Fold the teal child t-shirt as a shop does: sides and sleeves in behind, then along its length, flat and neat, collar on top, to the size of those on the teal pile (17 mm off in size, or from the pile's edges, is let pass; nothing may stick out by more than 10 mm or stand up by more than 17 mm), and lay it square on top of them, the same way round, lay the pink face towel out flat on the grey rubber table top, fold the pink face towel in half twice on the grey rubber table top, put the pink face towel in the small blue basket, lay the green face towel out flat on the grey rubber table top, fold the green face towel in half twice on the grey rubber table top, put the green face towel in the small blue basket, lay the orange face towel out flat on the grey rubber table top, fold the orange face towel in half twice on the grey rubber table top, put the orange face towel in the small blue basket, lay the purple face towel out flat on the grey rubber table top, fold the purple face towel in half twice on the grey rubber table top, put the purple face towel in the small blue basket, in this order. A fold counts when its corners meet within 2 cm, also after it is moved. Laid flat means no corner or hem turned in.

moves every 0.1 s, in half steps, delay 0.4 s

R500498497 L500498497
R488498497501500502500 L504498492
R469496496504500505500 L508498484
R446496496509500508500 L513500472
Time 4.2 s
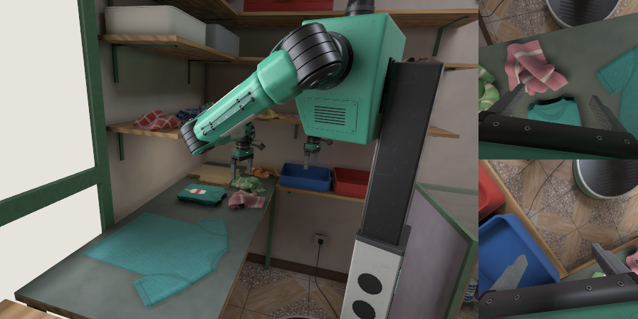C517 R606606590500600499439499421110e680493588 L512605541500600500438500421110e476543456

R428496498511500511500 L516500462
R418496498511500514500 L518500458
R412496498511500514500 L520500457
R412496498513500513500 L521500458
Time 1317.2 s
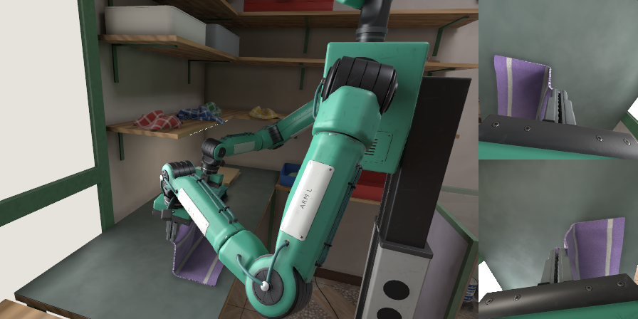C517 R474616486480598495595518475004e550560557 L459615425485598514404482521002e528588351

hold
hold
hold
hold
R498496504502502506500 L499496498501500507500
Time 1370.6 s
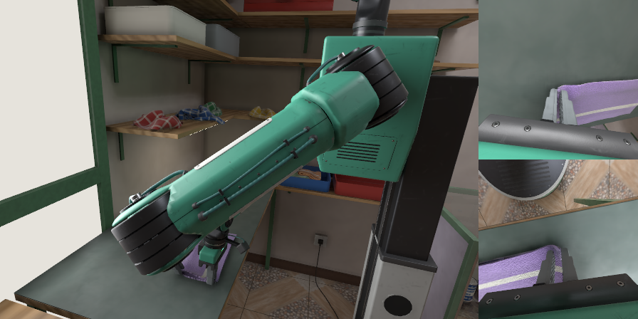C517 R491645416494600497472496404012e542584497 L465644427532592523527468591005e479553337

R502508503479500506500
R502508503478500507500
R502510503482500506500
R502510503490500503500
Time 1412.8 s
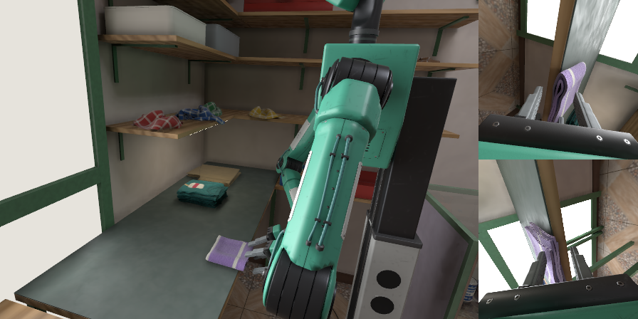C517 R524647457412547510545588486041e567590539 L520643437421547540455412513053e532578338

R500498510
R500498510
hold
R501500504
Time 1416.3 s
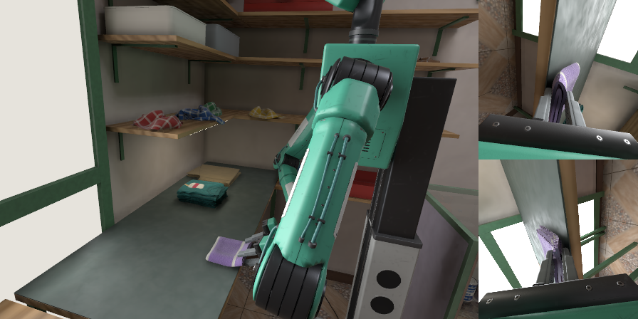C517 R519643461412546509545588486013e565587544 L512641440421546540455412513022e529577340

R501498502501500502495 L501498502500500500495
hold
R503500500500500500496 L503498500498500501496
hold
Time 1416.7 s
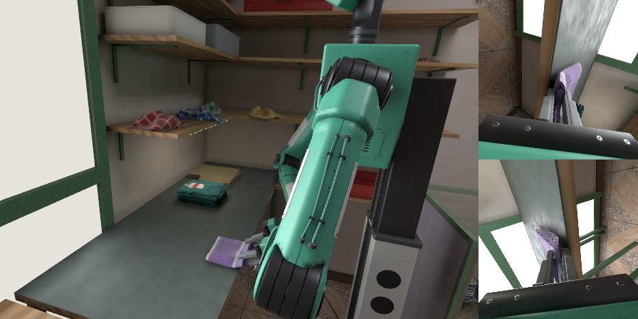C517 R519643461412546509545588486013e565587544 L512642440421546540455412513014e529577340

R503498500500500500496 L503498500500500500496
R501498502500500500504 L501498502500500500504
hold
hold
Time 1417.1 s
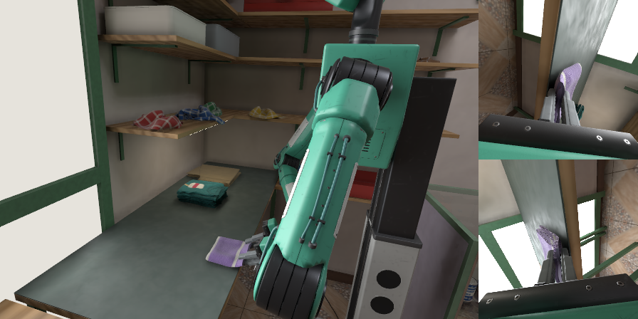C517 R519643461412546509545589487010e565588544 L512642440421546540455412513010e529577340

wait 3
R500490500499500498500 L498494501499500498500
R496482501499502496500 L494486502
R488470504501502494500 L488474504499502496500
R483460508499500493500e478482517 L482466506498500491500
R476450508496500488500e473476524 L476454508496500488500
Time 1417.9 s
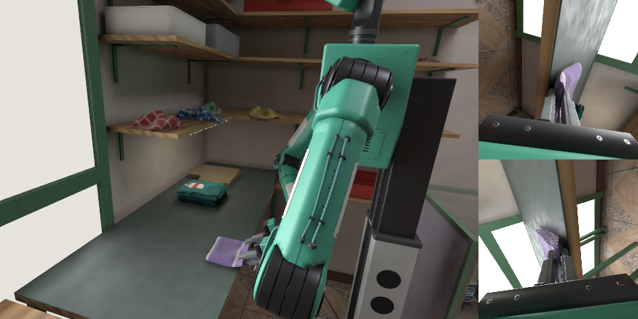C517 R519643461412546509545588486010e565587544 L512642440421546539455412513010e529577340

R470442511496500485500e472474527 L470444511496500485500
R466440511495500484500e472472527 L463440511495500484500
R460440514494500482500e471470528 L460442514494500482500
R456442519494500482500e469466529 L457444516494500482500
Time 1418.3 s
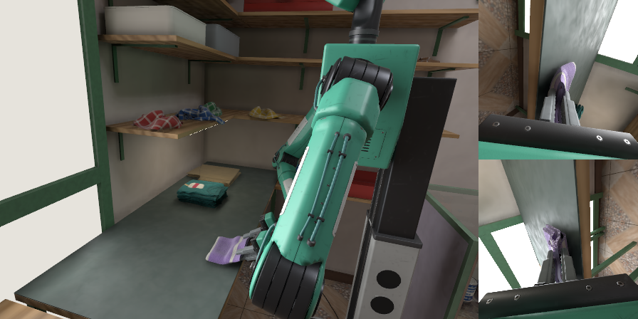C517 R517637462414550510548586486010e562585546 L510637441423550539452414514010e526575338

R456442522495502481500 L453444521495500481500
R457444526494504479500 L455444527494502479500
R461444531494506482500 L458444530492506481500
R470446536493510485500 L464446538495510484500e442468527
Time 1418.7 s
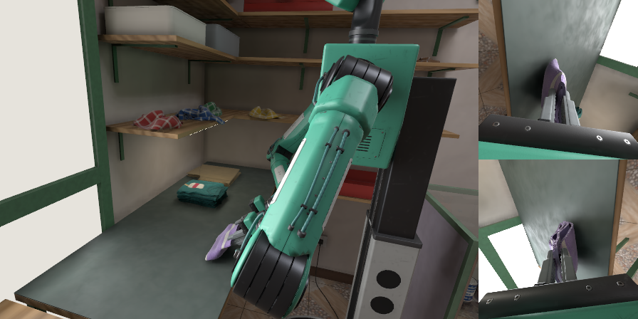C517 R509624464421561507559579483010e556579552 L502625443430560537441421517010e519569336

R481450540495512486500 L472450545495512486500
R493454546497516490500 L479456552495514491500
R502458552498518494500e502480529 L489460557498516494500
R507470545498514497500 L497470548499514496500
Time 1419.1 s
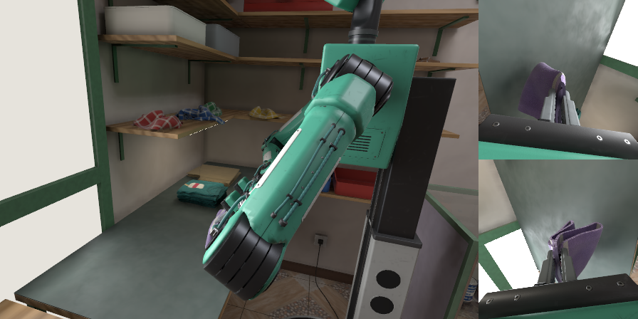C517 R499612469430572506569569478010e551572558 L492613449440572536431431522010e508563339

R507482532499510498500 L501480534498510497500
R506490518 L505488519
R504496505
hold
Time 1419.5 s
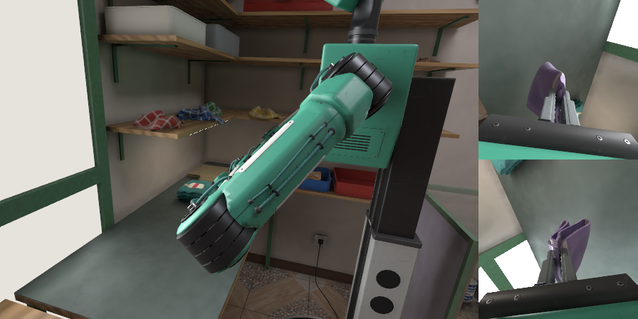C517 R496602479437577511571563468010e550568564 L486603460450577540429437531010e498559347

L502500499
hold
hold
hold
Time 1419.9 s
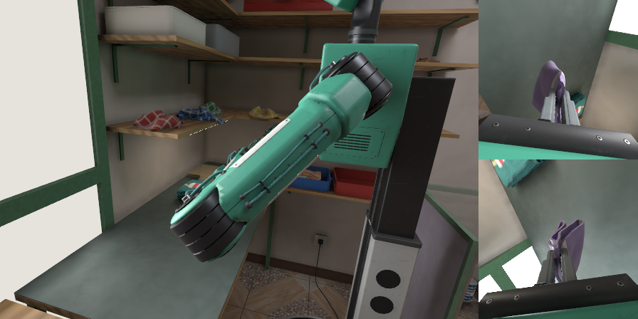C517 R497600484438578514570562465010e551566567 L487601464452578541430438535010e495558351

R503498500 Le509512498
Le529532495
Le546546494
L503498500e553550497
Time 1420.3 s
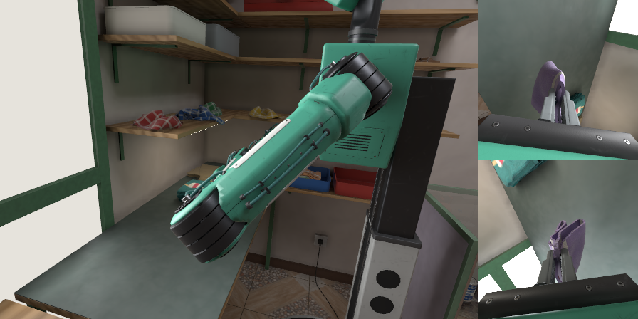C517 R497600484438578514570562465010e551566566 L486601464452578541430438535010e495558351

Le553550499
Le555550503
Le558548506
Le560546509
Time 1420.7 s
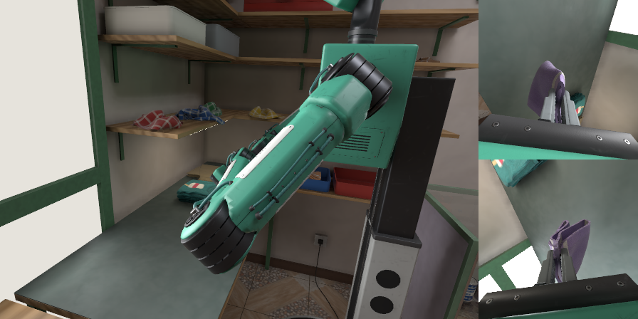C517 R497600484438578514570562465010e551566566 L486601464453578541429439535010e501564350

Le564548514
Le564546516
L502500499e545532513
hold
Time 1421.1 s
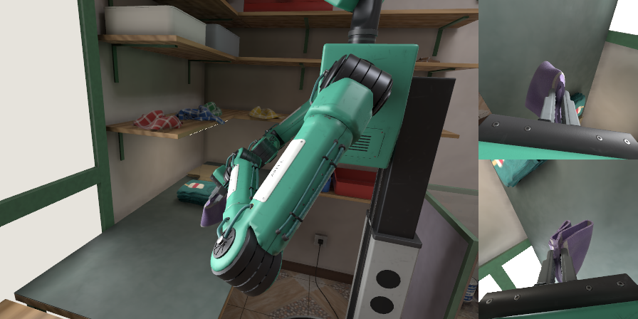C517 R497600484438578514570562465010e551566567 L486601464453578541430438535010e513575351

hold
R502498499499502498500
hold
Re522522493
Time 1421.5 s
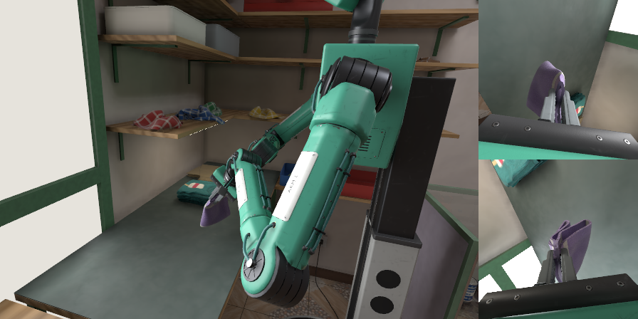C517 R497600484438578514570562465010e551566567 L487601464453578541430438535010e526584353

Re548548483
Re559560475
Re562560469
R503500500e561556465
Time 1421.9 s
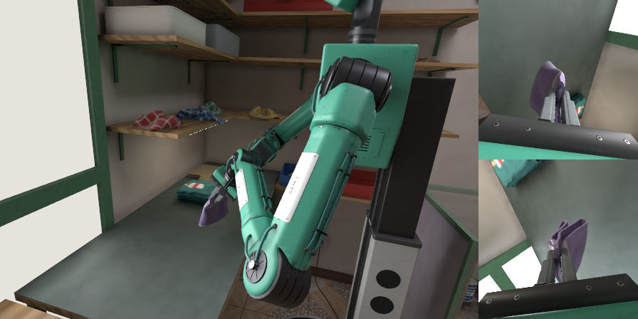C517 R497600484439578514570561465010e551567566 L486601464452578541430438535010e526584354

Re560552460
Re561550455
R503498500500500500500e562548449
R504500499e561544445
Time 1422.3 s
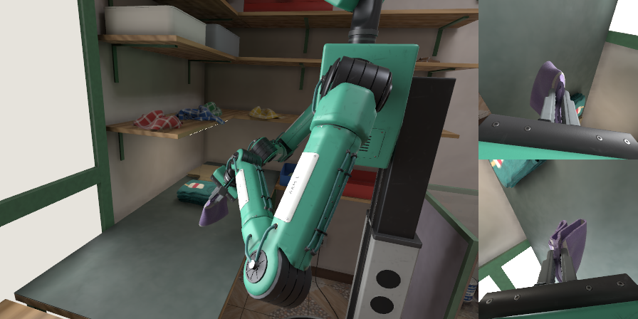C517 R497600484439578514571561464010e563578561 L487601464452578541430438535010e526584354

Re560540440
Re560536433
Re552530437
Re530516461
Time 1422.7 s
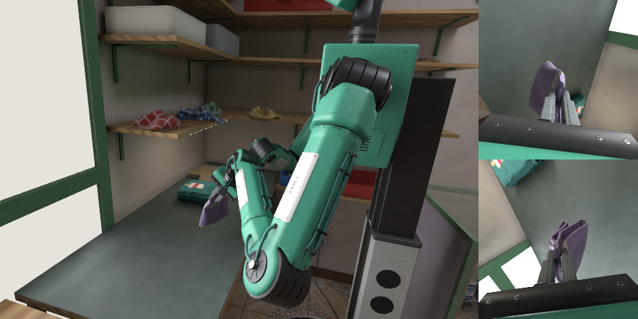C517 R497600484439578513571561464010e576589551 L486601464452578541430438535010e526584354

hold
hold
hold
hold
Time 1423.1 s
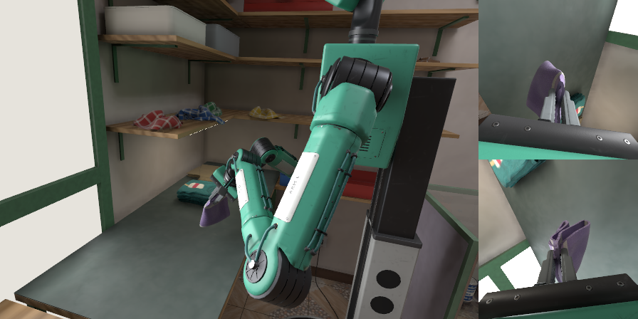C517 R497600484439578513571561464010e589597537 L486601464452578541430438535010e526584354

hold
hold
hold
hold
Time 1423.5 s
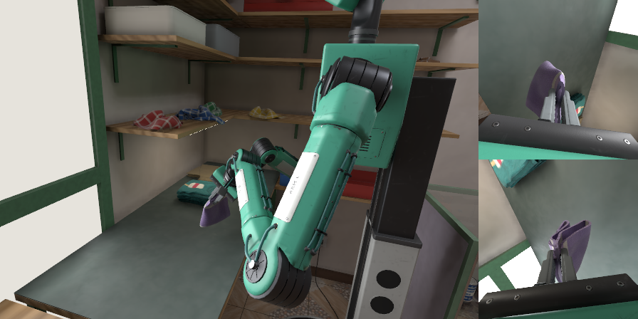C517 R497600484439578514570562464010e590597535 L486601464452578541430438535010e526584354

hold
hold
hold
hold
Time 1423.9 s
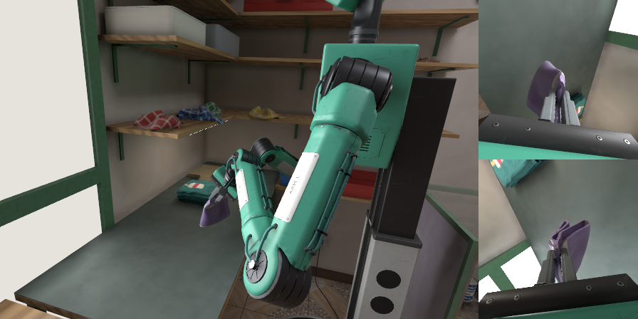C517 R497600484439578514570562464010e590597536 L486601464452578541430438535010e526584354

hold
hold
B500500497
B500499491
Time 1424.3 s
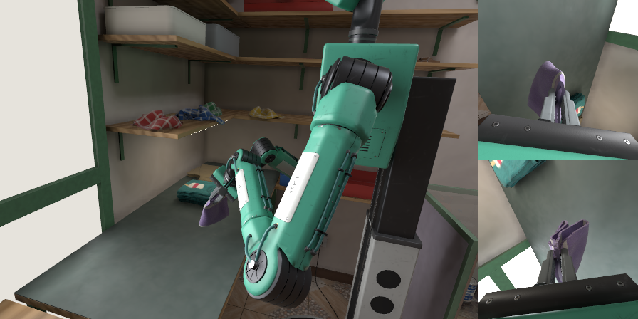C517 R497600484439578514570562464010e590597536 L486601464452578541430438535010e526584354

L503498500 B501498483
B502497474
B502496465
B502495458
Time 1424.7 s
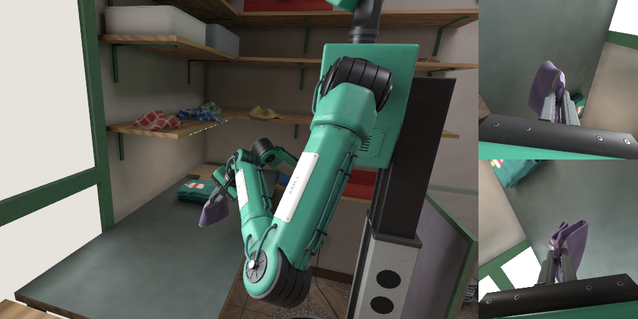C517 R497600484439578514570562464010e590597536 L486601464452578541430438535010e526584354

B502494451
B502493444
B503493437
B503492432
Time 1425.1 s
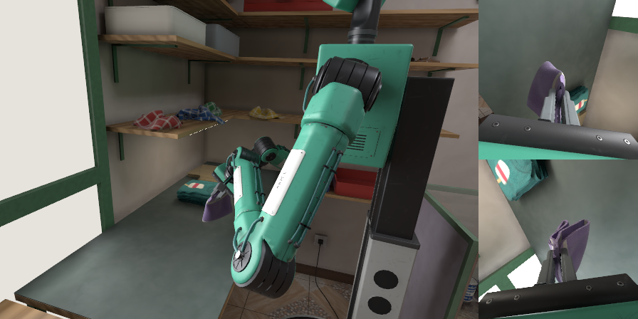C517 R500600493440578519567561459010e597597538 L488601474456578545433438540010e519584361

B503491427
B503491424
B504491421
B504491420
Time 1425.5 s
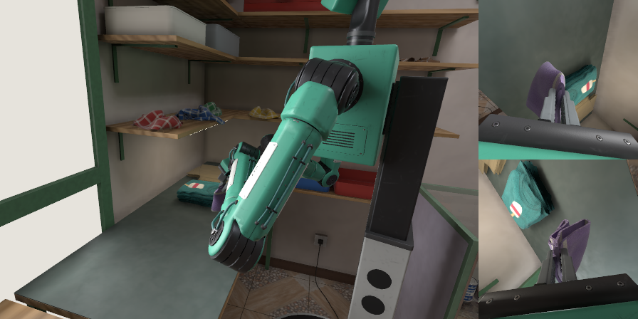C517 R509600512444578528560561448010e612597540 L494601496464578552440438551010e506584379

B503490419
B503490419
B503491419
B503491422
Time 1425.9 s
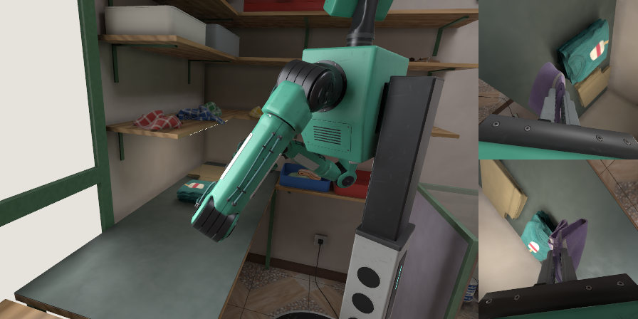C517 R526600536452578540546561436010e633597539 L508601524477578558454438564010e493584407

B504491425
B504492429
B503493433
B502493438
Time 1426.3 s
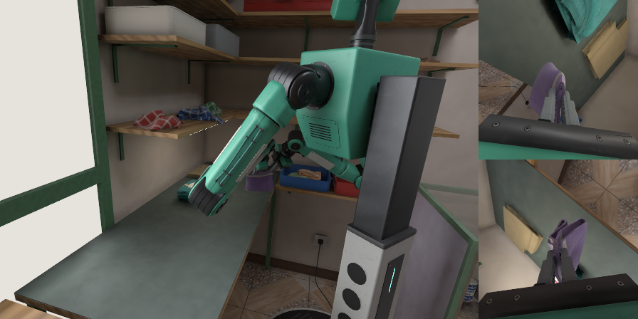C517 R551600556463578551529561427010e655597533 L530601549492578562471438573010e486584440

B502493445
B502494452
B502495459
B502496467
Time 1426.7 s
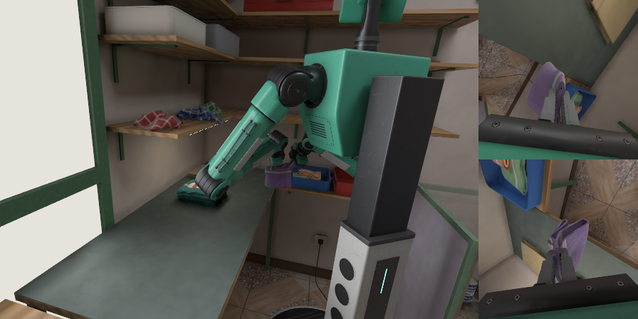C517 R575600569475578557512561422010e672597524 L554601566506578563487438578010e487584469

B501497476
B501499484
B501500492
hold
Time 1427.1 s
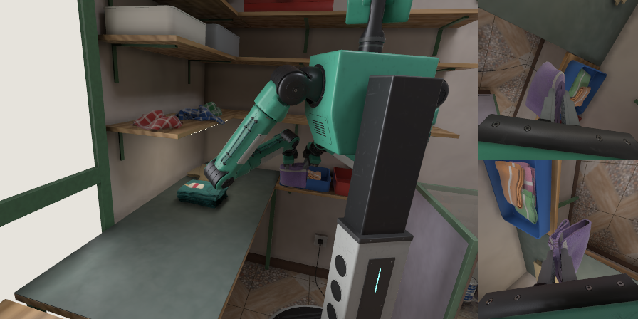C517 R594600574484578561500561421010e683597515 L573601574515578561499438579010e492584489

hold
hold
hold
hold
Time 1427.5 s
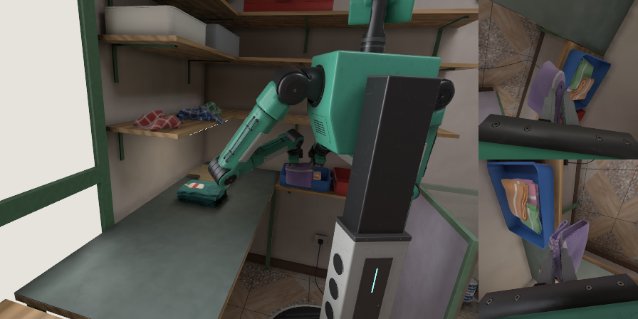C517 R601600575488578561496561421010e686597511 L579601577518578560504438579010e494584496

R505494516504504499500 L506494521504504499500
R509490538510508500500 L511488547510508500500
R514488563514512499500 L514486573513512500500
R517486578517516499500 L518486588516516498500
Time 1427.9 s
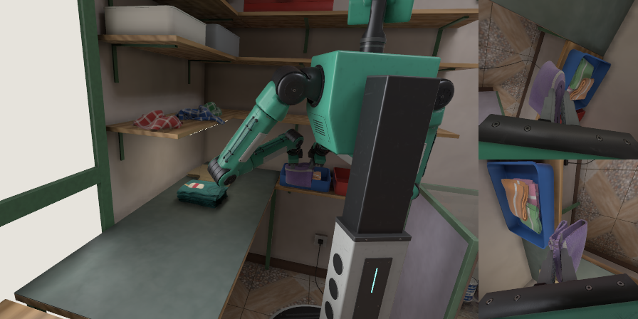C517 R601600575488578561496561421010e686597511 L579601577518578560503438579010e494584496

R518486582519516498500 L517488593519518498500
R515488582519514498500 L517490593519516498500
R515492582519514498500 L517492593518514496500
R515496585518512496500 L516496592518512496500
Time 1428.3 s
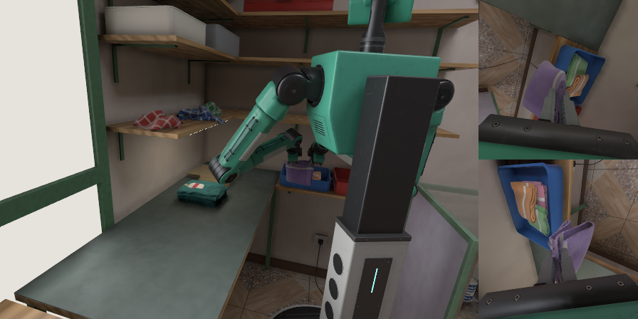C517 R602599581491575565494565424010e685597515 L580599584521575563506435576010e495583501

R514500586516510498500 L514502593516510498500
R512500584514508499500 L513506589516508498500
R509502567512506499500 L510506571513506497500
R506502543509504498500 L507504548509504498500
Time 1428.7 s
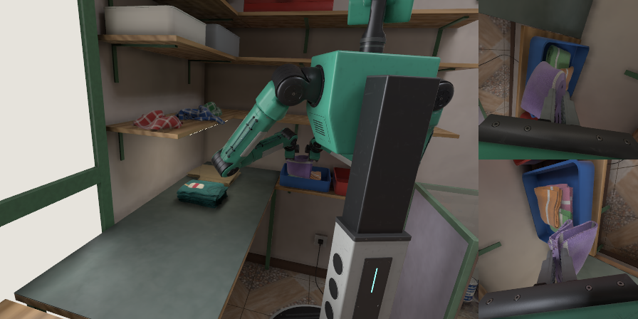C517 R605597600500566575487574434010e683595522 L584597605530566569513426566010e496580512

R504498518 L503500520
R502496503 L500500503
L500498497
hold
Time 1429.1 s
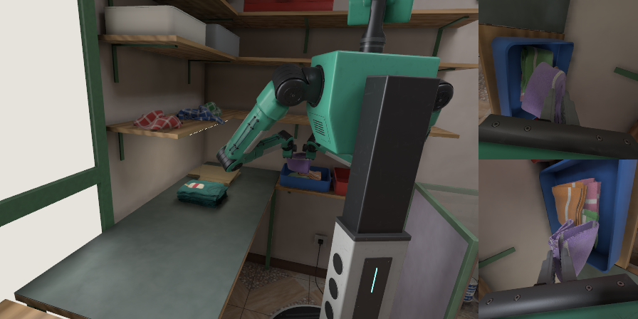C517 R608598620507557582484582445010e681592529 L587599627537557573516418555010e501578521

hold
hold
hold
hold
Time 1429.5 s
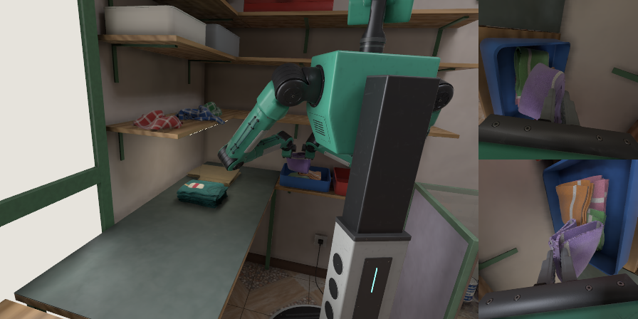C517 R608598623508556583484583446010e681591531 L587599630538556574516417554010e501577523

hold
hold
L502498499502500499500
hold
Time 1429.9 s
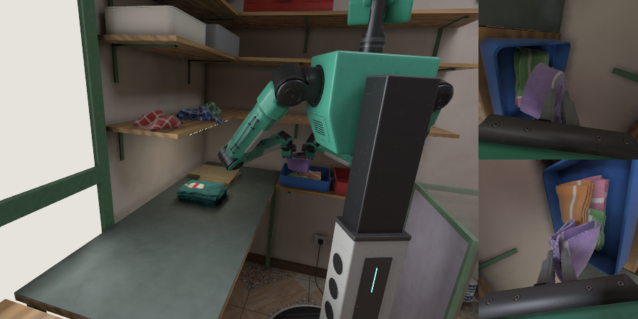C517 R608598623508556583484583446010e681591531 L587599630538556574516417554010e501577523

L500498497
hold
hold
hold
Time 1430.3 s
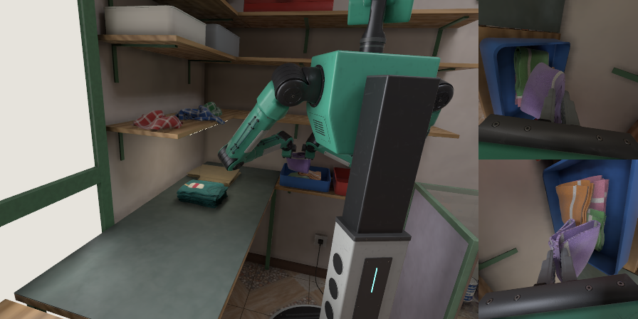C517 R608598623508556583484583446010e681591531 L587599630538556574516417554010e501577523

hold
hold
hold
hold
